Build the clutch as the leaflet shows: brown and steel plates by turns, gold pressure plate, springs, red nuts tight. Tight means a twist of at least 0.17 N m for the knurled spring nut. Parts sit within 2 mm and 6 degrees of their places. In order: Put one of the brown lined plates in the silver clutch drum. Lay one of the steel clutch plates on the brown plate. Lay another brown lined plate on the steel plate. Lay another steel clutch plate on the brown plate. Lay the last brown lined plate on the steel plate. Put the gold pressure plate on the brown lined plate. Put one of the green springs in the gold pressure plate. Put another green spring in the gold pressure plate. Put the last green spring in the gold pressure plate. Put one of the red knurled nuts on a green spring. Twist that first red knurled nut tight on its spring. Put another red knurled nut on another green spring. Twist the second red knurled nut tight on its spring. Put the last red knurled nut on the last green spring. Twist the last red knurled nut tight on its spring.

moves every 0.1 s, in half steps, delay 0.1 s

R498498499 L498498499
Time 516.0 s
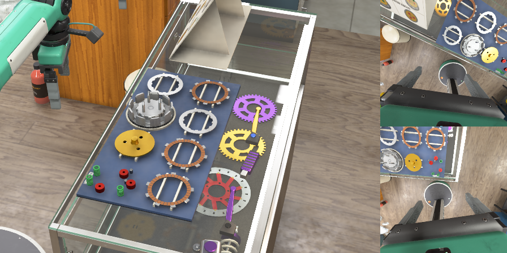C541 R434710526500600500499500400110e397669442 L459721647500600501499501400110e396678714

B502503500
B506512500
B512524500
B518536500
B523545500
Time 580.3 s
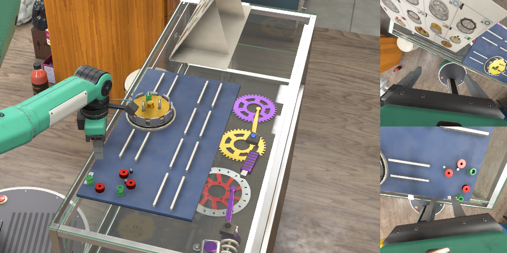C541 R447775545500600500504500400038e396701470 L485721698500600501500501400110e422678766

R479506456498506499500
R487504474
R493502489499502502500
hold
hold
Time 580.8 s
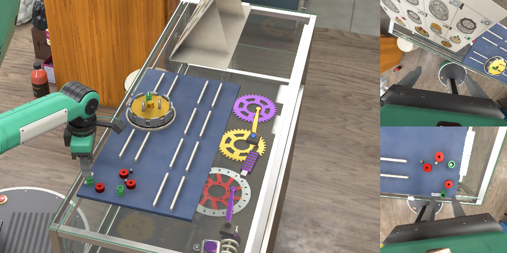C541 R442777534500600500499500400038e381704466 L485721698500600501500501400110e422678766

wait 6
R499498502
hold
R499498502
hold
hold
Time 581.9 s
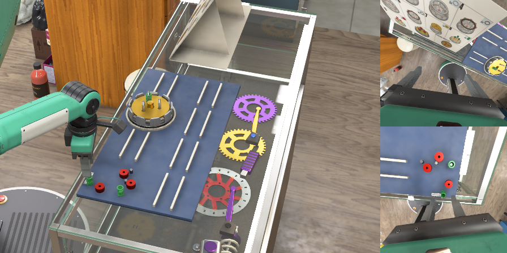C541 R442777534500600500499500400038e382704466 L485721698500600501500501400110e422678766

R499504502
R499510502
R496518502
R496522502
R497524501
R498522499
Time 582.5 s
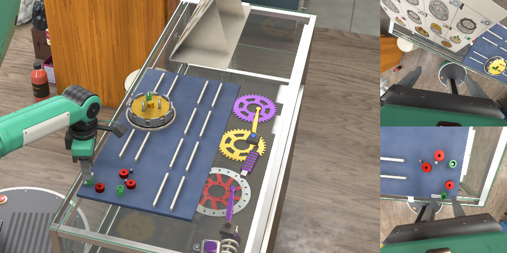C541 R442782535500600500499500400038e383705466 L485721698500600501500501400110e422678766

R499516502
R499510502
R497506501
hold
R497500501
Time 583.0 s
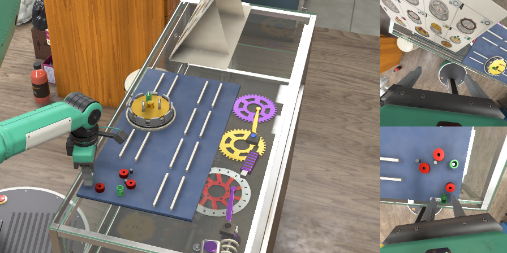C541 R442785535500600500499500400038e384705467 L485721698500600501500501400110e422678766

R497500501500500500462
hold
hold
hold
hold
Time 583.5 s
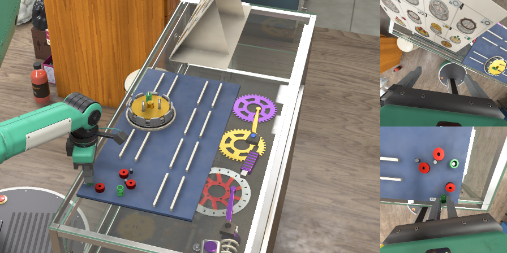C541 R442786535500600500499500400015e384705467 L485721698500600501500501400110e422678766

hold
R499488502
R499474502
R500454504
R504440509e503484502
R514432524e528476507
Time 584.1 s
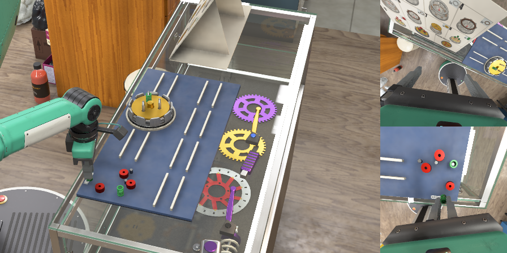C541 R443779535500600500499500400015e383704466 L485721698500600501500501400110e422678766

R526436543e555472513
R540454564
R549474580
R553488590
R553498590501500498500e611476556
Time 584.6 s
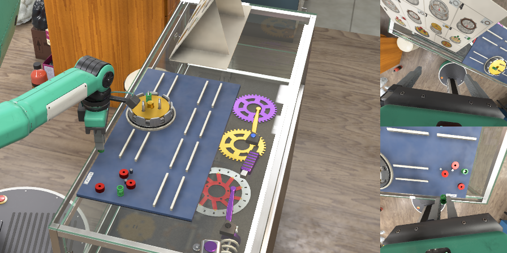C541 R451767548499600500499500400015e400698472 L485721698500600501500501400110e422678766

R553500590
R555498591
R555500591
R555502591
R553502590
